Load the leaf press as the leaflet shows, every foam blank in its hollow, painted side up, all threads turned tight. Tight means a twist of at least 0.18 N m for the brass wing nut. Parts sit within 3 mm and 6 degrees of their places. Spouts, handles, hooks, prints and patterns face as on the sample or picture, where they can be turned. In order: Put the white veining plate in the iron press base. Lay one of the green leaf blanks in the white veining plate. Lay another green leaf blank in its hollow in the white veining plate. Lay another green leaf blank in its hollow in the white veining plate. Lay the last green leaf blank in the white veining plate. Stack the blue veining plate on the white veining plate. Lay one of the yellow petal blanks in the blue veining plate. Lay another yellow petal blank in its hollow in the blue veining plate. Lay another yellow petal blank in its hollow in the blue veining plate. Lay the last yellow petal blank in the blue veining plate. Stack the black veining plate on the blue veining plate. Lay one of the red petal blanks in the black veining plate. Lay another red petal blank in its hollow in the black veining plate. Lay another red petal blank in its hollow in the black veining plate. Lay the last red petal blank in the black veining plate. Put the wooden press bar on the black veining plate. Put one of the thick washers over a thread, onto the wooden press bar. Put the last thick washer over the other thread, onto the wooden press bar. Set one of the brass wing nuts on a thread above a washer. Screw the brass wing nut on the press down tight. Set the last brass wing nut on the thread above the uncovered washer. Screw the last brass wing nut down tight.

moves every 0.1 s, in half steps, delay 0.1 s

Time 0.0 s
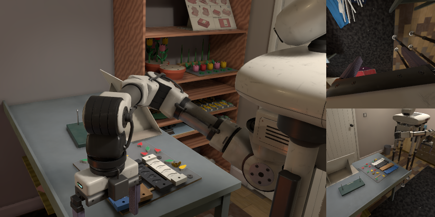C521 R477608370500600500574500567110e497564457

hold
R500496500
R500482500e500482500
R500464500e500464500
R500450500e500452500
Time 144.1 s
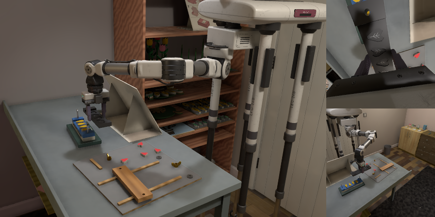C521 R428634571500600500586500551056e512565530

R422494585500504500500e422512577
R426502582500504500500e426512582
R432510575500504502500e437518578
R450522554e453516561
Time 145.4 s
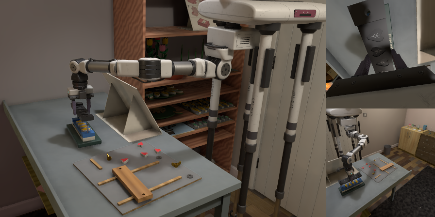C521 R407638595499600501588500547056e489571555

R500510500
R500512500
R500510500
R500510500
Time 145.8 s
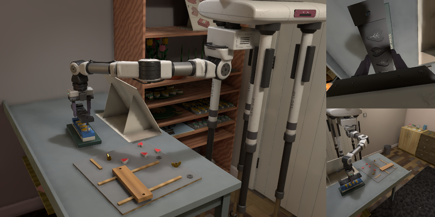C521 R407641594500600501588500547056e489573555

R500510500
R500510500
hold
hold
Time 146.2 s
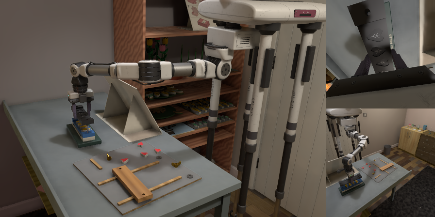C521 R407643595500600501588500547056e489574555

hold
R500512500
R500528500
R500542500
R500546500e497516503
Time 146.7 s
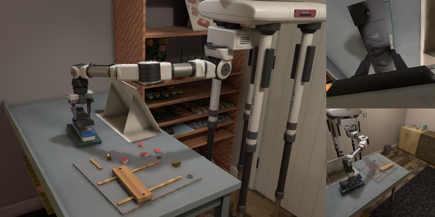C521 R407645595500600501588500547056e489575555

R500540500
R500526500
R500512500
hold
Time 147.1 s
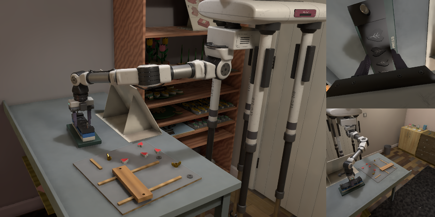C521 R407653594500600501588500547056e488579556

hold
R500500502500500500510
R500500500500500500507
hold
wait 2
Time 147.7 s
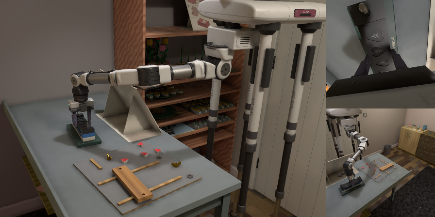C521 R407654594500600501588500547059e488579556

hold
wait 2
R502476500
R505450497
R518424483500496500500
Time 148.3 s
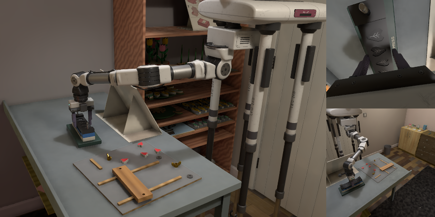C521 R407651594500600501588500547063e489577555

R535416467500494500500e530450455
R557426447500492500500e551446434
R573446437500492498500e567456423
R585468429500492498500e579470419
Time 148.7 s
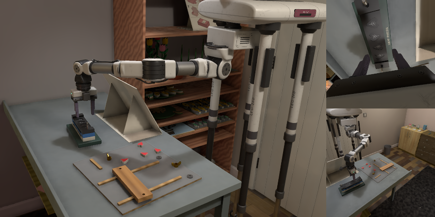C521 R414637588499600500587501550063e495569547

R589484428500492498471e585480421
R591494428500492500500e589484426
R594502431502492500500e591486434
R598508437501492498500
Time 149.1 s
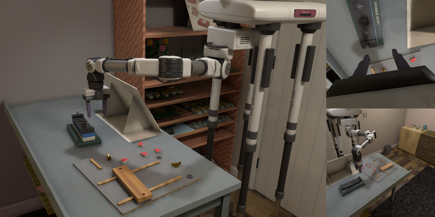C521 R432632574499600500583501555057e511564530

R598512438500492498500
R599516444500492500500e599496453
R602518448500490500500e601494460
R606518453500490498500e605496466
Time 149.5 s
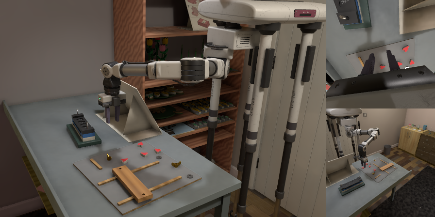C521 R452634561499600500580501560034e532563519

R608518461501492498500e605498474
R608522469501492498500e606498480
R610526477500492498500e606500486
R608536487500492500500e603508491
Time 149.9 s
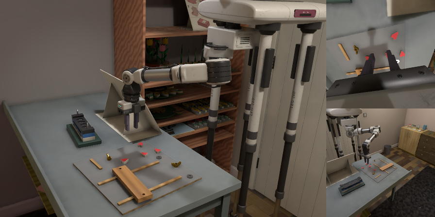C521 R473638552499600500576500565034e554562513

R604546497500492500500e594512497
R588560505500494500500e570520501
R570570509500494498500e548528501
R543568508e522534499
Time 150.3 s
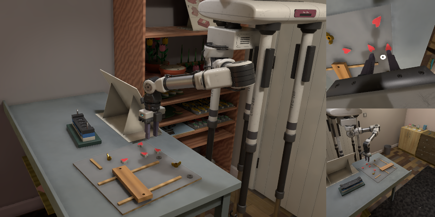C521 R494648551499600500572501569034e573564512

R522554505500496500500e506530499
R507532502
hold
hold
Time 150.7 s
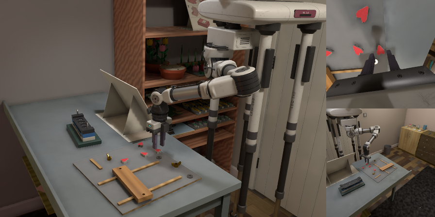C521 R500659552499600500571501571034e576570512

hold
R500512500
R500524500502500500497
R500528500
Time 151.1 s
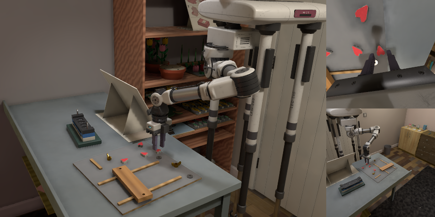C521 R500661552499600500571500571034e576572511

R500522498500500500500
R500512500
R500504500500500500497
hold
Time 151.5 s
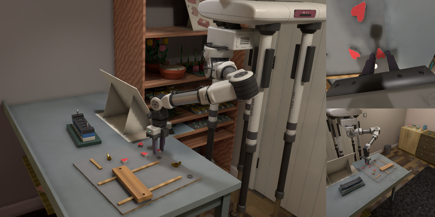C521 R500664552499600500571500571028e575574511

R500500500500500500497
R500500500
R500500500500500500497
hold
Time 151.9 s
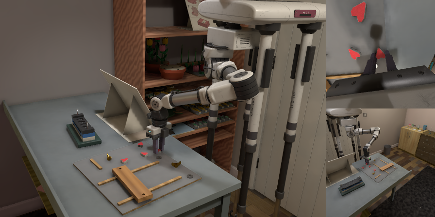C521 R500664552499600500571500571024e575574511

R500500500500500500497
hold
R500496500500500500497
R498476499500498500500
R491450498500494500497
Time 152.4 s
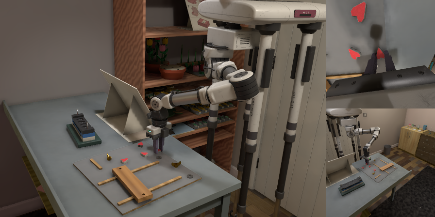C521 R500664552499600501571500571021e575574511

R468432496500484500500e478462503
R438426493500474498497
R408436496500468500500
R395452501500468500497
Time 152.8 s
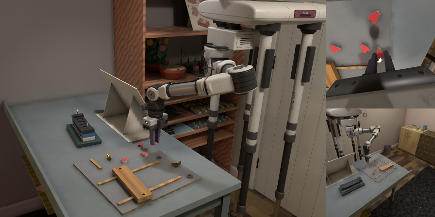C521 R494652551500600500563500578019e572567512

R388470513500468500500e392496506
R386478522500466500500e386496514
R387482534500464500497e387502520
R391486542500464500500e391504527
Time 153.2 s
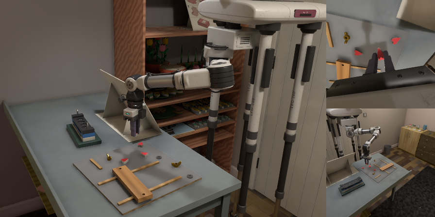C521 R469643554500600500540500592018e545566514

R395488549498464500500e391502535
R399488556498464500500e395502543
R401486564500464502497e397500550
R401488568500464502500
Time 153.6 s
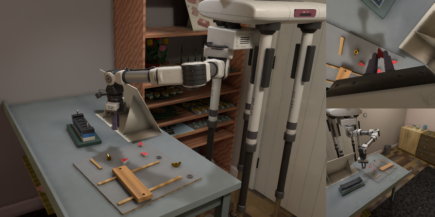C521 R447641565501600500515500599018e523567523

R406488571500464502500
R409492574498464500500e412504567
R410494578498466500500e416502575
R413496581500466502500e416504583
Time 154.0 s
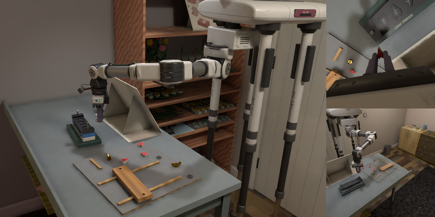C521 R431639578500600500492500600017e508568533

R416502583500466502500
R417508582500466502500
R423518581500470500500
R432528575500472500500e447522594
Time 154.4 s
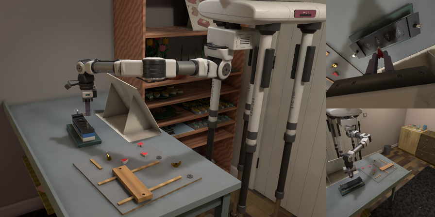C521 R411639597500600501466499594017e488572556

R453540553499478502500
R474542529499486502500
R492530508
hold
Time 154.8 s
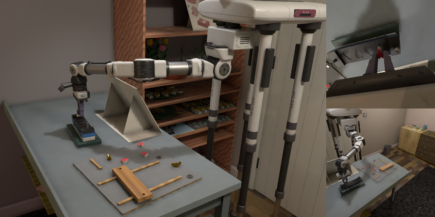C521 R403646607500600500453500589017e483575566

R500502498500500502500
hold
hold
R500504500
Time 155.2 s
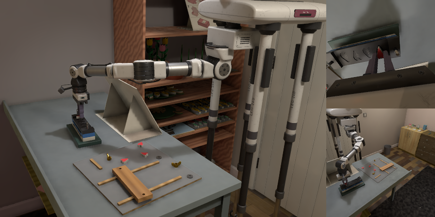C521 R403648607500600500453499588017e483576566

R500508500
R500512500
R500512500
hold
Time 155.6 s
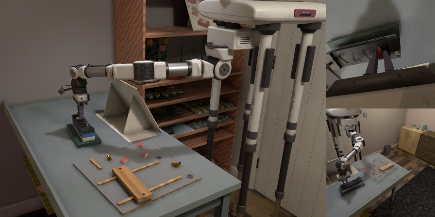C521 R403649607500600500453499588017e483577566

hold
R500502500500500500509
hold
hold
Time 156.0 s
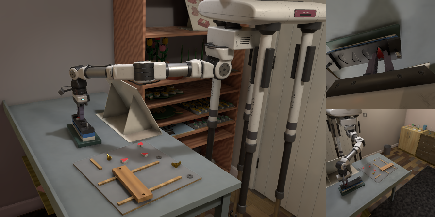C521 R403650607500600500453499588025e483577566

hold
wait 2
R501478498
R508456492
R525446469500498500500e520462458
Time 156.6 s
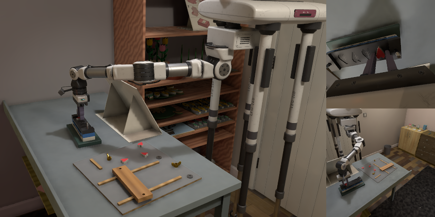C521 R403647607500600500453499588026e483575565

R544452444500496500500e536462431
R559468423500494500500e551470413
R568486417501494498500e560478411
R571500412501494498500
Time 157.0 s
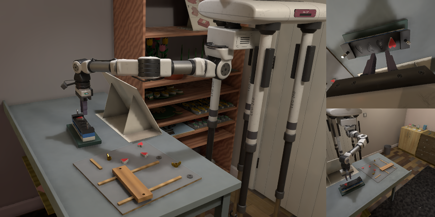C521 R410639597499600500451499587026e490570553

R570504410
R569510413500496500500e572494424
R569512415500494498508e574494432
R569514413500494498500e577494437
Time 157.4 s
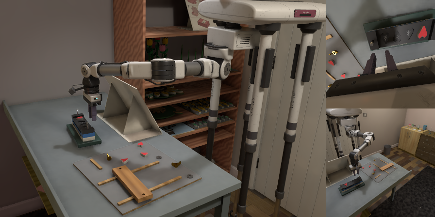C521 R425640579499600501448499585026e504568536

R569514413500494500500e577494444
R569512413500494500500
R569512413500494498500
R569516413500494498500e579500460
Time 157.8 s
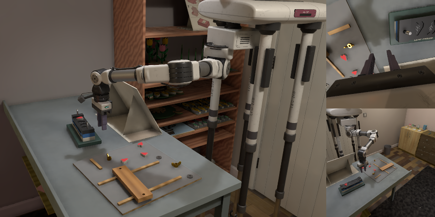C521 R439642561499600500444499583034e520566524

R569520415e583502463
R567524415500496500500e582506467
R566530418500494500500e576506475
R560540425500494500500
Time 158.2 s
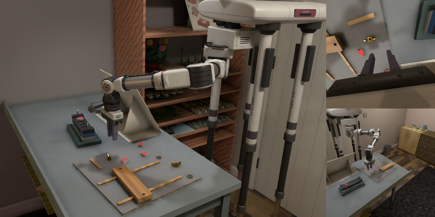C521 R453646543499600500442499581034e537567516

R552548436500496500500
R536548456500496500500
R520546474
R506528490
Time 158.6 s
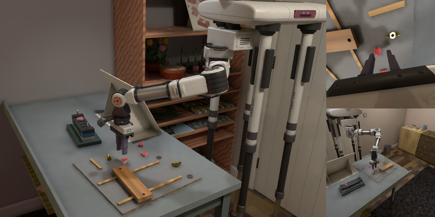C521 R463655530499600501439499579034e549571513

hold
R500500500
hold
R500502500
R500512500
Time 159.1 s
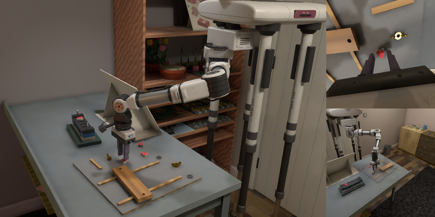C521 R464659529499600500438499579034e550574512

R500524500500500500497e492506500
R500528500
R500522500
R500516502
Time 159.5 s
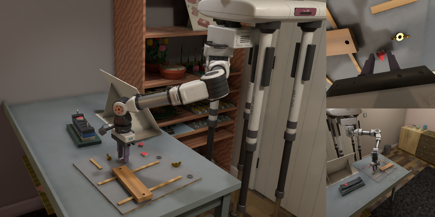C521 R464662529499600500438499579034e549574512

R498504500500500500497
hold
R500498500500500500497
R500500500
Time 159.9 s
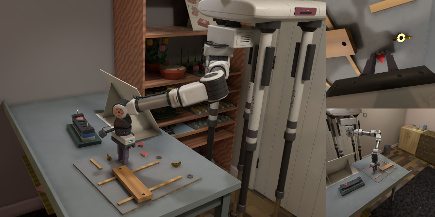C521 R464664529500600500438499579025e549576512

R500500500500500500497
hold
R500500500500500500497
hold
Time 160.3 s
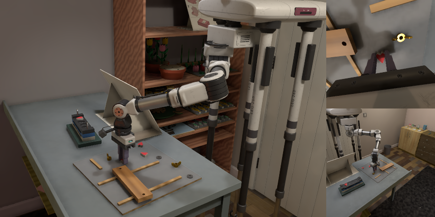C521 R464664529499600500438499579022e549576512

R500496500500500500497
R500478500
R497454505500500500497
R484430518500502500500
R467416535500504500497
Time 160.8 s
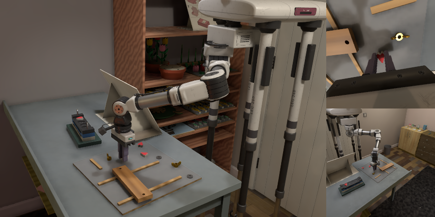C521 R464660529499600500438499579020e549574512

R451422553500506498500
R440438566500506498497e437472520
R433454577500506500500e424478527
R429462578500506500497e421482532
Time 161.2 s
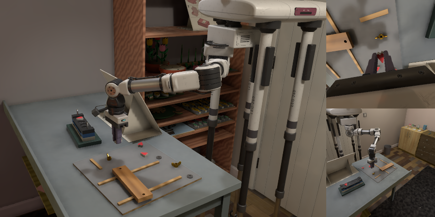C521 R455645539500600500441500581019e541567515

R427468580500506500500e415488538
R428474582500506500500e416494542
R426480582500506502497e417500546
R426482582500506502500e418498551
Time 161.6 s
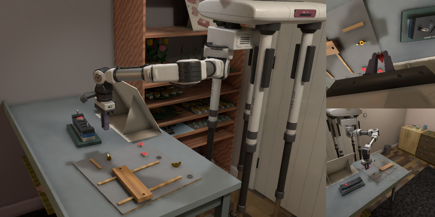C521 R441638556500600500445500583018e524565522

R426482582500506500500
R426482582500506500500
R426486582
R426492582500504502500e426506574
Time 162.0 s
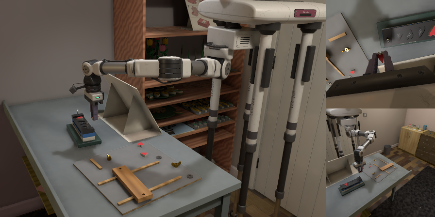C521 R425634573500600500448500586018e507565534

R426504582500506502500e426508582
R427518580500506502500e433516585
R439542569500506500500
R451560553
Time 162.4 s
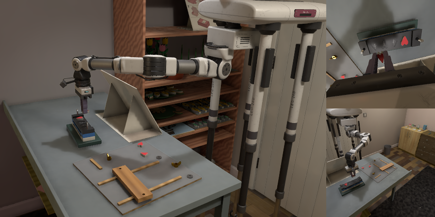C521 R410634590500600501451499587018e492568551

R471564532500504500500
R487554514
R498532500
hold
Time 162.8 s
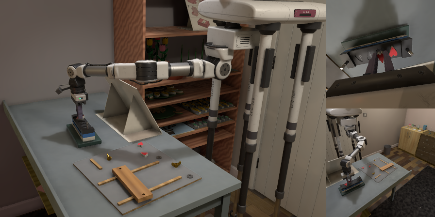C521 R403647598501600501454500589018e485576561

hold
hold
R500504500500502502500
R500508502
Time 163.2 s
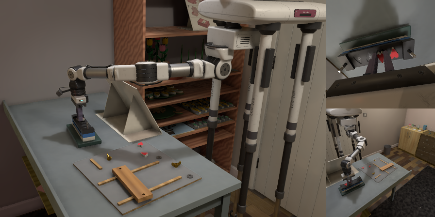C521 R404648597500600501454500589018e486577560

R500512502500502500500
R500512500
hold
hold
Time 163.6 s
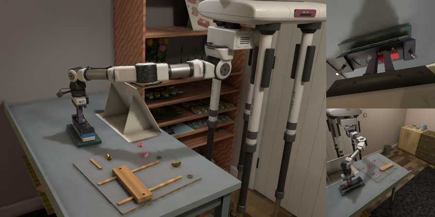C521 R404650598500600501455499589018e486578560

hold
R500500500500500500509
hold
hold
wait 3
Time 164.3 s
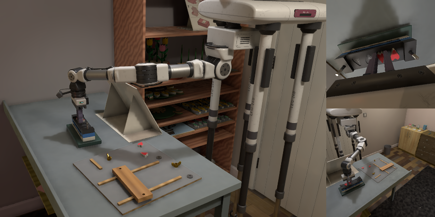C521 R404650597500600501455499589026e486578560

hold
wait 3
R500476500500502500500
R505452497500506500500e506470490
R528436479500512500500e525452461
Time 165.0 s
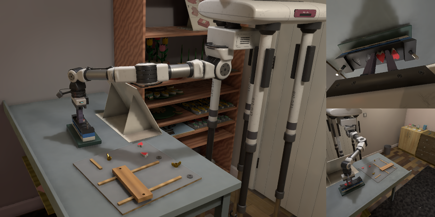C521 R404649597500600501455499589027e486577560

R553438458500520500500
R574456440500524500500
R585476436500526500500
R593494434500526498500e579480412
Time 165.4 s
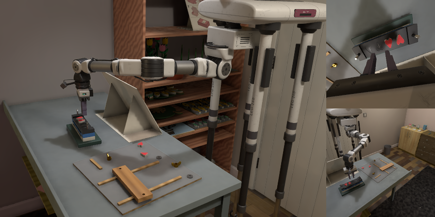C521 R413637590499600501467499594027e493569548

R593502434500528498508e583482420
R595512435500528498500e586492425
R596514437500528498500e588502431
R596516437500528498500e590498438
